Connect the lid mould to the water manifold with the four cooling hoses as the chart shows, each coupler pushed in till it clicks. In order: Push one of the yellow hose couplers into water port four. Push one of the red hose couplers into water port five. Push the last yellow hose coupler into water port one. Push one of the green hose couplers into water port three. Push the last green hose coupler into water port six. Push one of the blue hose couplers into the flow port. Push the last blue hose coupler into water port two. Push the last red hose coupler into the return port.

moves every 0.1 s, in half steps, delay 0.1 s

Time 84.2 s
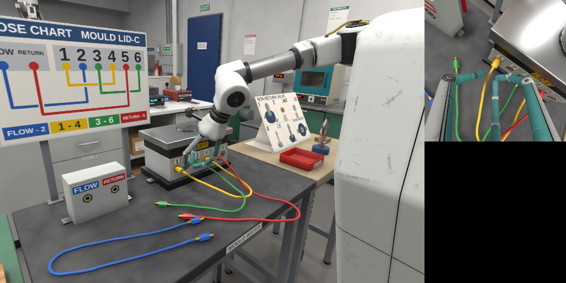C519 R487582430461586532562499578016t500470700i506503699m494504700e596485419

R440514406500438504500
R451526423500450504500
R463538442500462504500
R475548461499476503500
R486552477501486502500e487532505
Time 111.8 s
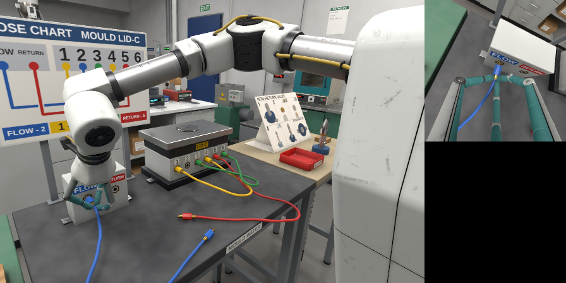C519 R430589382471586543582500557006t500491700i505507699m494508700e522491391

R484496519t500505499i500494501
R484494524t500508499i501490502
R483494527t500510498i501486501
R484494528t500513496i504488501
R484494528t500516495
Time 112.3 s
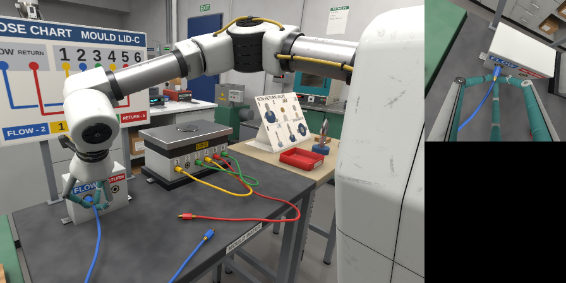C519 R428589383471586542582500557007t500489701i501507700m490507701e522491391

R488498522t500517493i507490499
R489500520
R493500516
R499500509
R504502500
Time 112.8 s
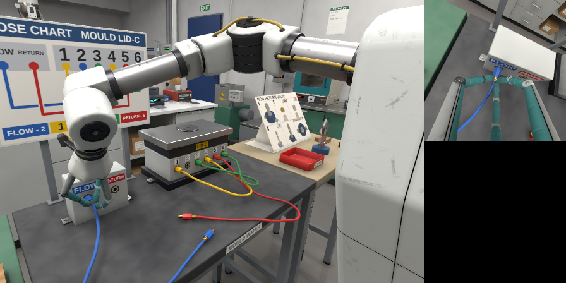C519 R427589384471586542582500557007t500491700i501509699m491508701e522492391

R507502495
R510502492
R510502492
Rt500513495i504491500
Rt500511496i504488499
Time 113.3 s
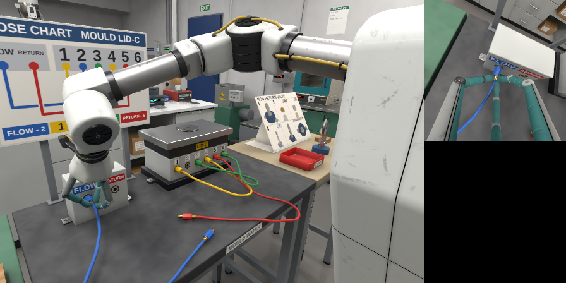C519 R428589383470585543582500557006t500491700i504508700m493508701e522491391

Rt500509497i503487499
Rt500508497i502487498
R504498494t500507497i501486498
Rt500492500i500486498
Rt500495498i499485498
Rt500495498i499486498
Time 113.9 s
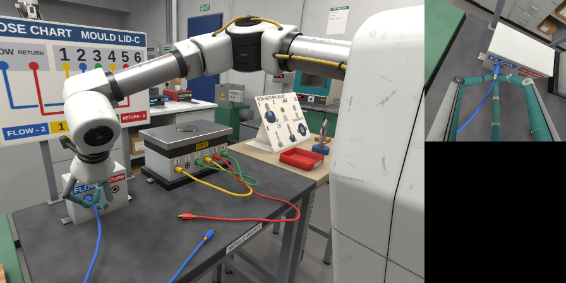C519 R429589383470585543583500556006t500488700i505506700m493506701e522491391

Rt500495497
Rt500493499i497492497
Rt500487501i497495497
Rt500491503i497498497
Ri497501497
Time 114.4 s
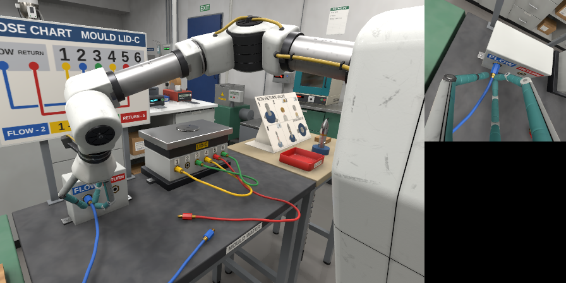C519 R429589384471585543583500556013t500474698i506500699m494503700e522491391

Rt500500501i497502498
Ri498503499
Ri498502501
Rt500501500i500500502
hold
Ri500498500
Rt500501500
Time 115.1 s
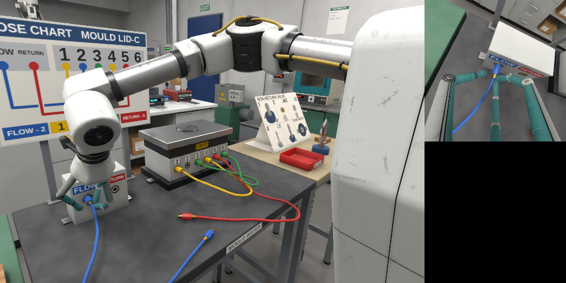C519 R429589383470585543582500557017t500470700i506505700m494505700e522491391

R500494496i500497499
R500486496i500496499
R508476492500504500500i499495499
R517468489500510500500i499495499
R538464482500520500500i499498500
R561466479502532499500i500502501
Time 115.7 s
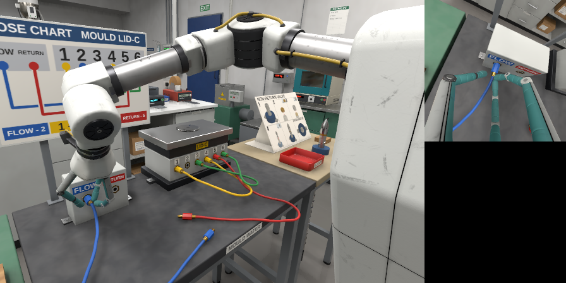C519 R431586382472585544584500554015t500471700i506499699m494503700e522489391

R585472476502544499500i500504501
R608482473502558499500
R622492471501566497500
R630498470499572498500
R630498470501572497500e505492502
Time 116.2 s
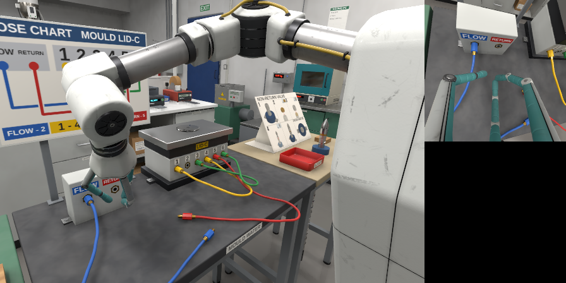C519 R452581378489585551598500520015t500471700i506503700m494503700e524483391

R631498472501574497500
R633500471501574497500
R634500473501574497500
R628504475501570497500
R616510478501564497500
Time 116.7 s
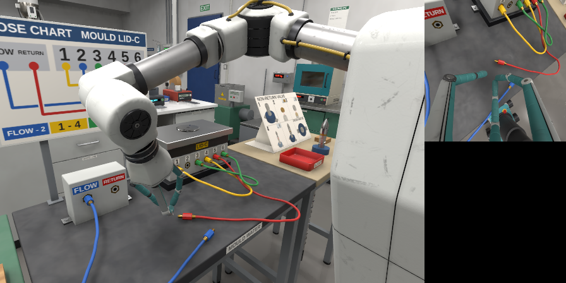C519 R482581372516585550595501468015t500471700i506503700m494503700e526482393

R597524479501554497500
R576538484499542498500
R551550488499530498500
R527554493
R511550495
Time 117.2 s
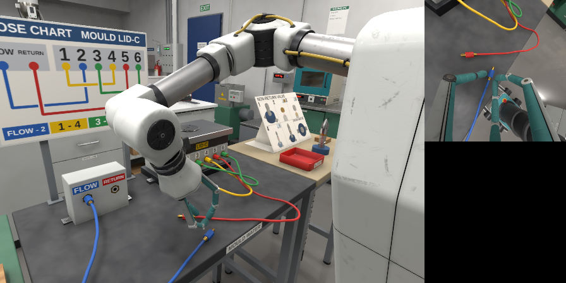C519 R501588369532585542579500438015t500471700i506503700m494503700e531488399

R503538497
R500524496
R498510496
hold
hold
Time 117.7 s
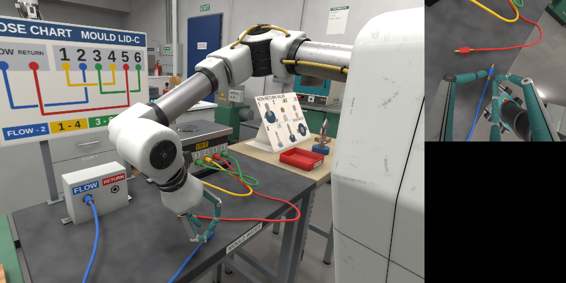C519 R502595369533585541578500437015t500471700i506503700m494503700e530493399

hold
R499506498
R499514498
R499524498502498499500
R501530497
R501532497
R501530497
